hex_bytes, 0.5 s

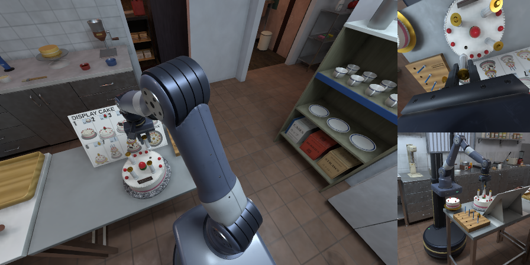R -243 559 428, 0 100 0, -93 0 -37, 22. Base. Camera 779, 0 76 65, 100 0 0

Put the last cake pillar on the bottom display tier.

854878906800800800FFF800800800
